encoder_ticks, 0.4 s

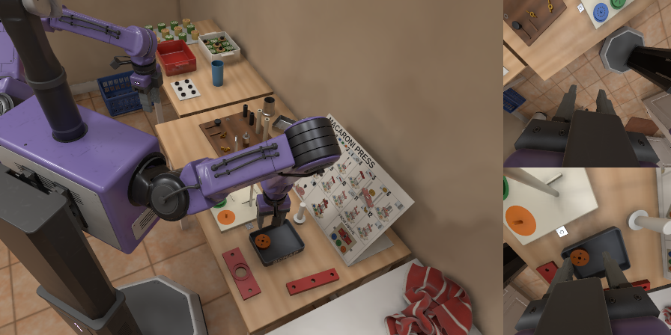R joints 146 49 -12 128 -80 -34 16, 333 -370 868, 0 0 -100, 62 -78 0, 57. L joints 128 38 66 118 -35 -94 18, 400 99 1107, 0 0 -100, -99 -15 0, 40. Torso joints 814. Base. Camera -288 -566 1825, 62 27 -74, 45 -89 5
3708,2602,1907,3507,1136,1665,2233,57,3507,2480,2799,3396,1649,984,2249,40,814,0,0,2048

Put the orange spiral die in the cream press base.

3719,2652,1859,3538,1008,1658,1674,57,3508,2480,2799,3396,1650,983,2249,40,814,0,0,2048
